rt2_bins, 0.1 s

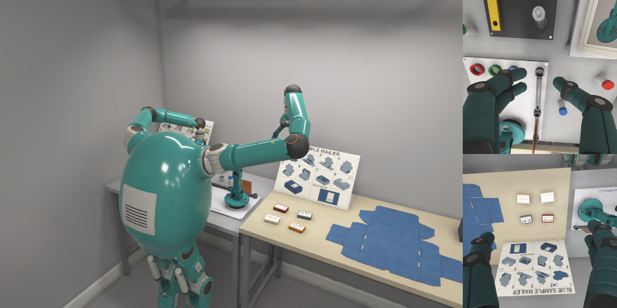R 306 -426 449, 0 1 -100, 0 100 1, 126, tips 0 -75 146, 12 74 147, -12 74 147. L 499 194 153, -3 -1 -100, 100 1 -3, 37, tips 0 28 145, 12 -26 147, -12 -26 147. Base. Camera -992 -867 985, 80 45 -40, 49 -87 1

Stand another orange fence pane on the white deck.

0 128 128 128 128 128 128 0 128 128 128 128 128 128 128 128 128 128 147 128 128 128 128 180 128 128 128 128 128 128 128 128 128 128 128 128
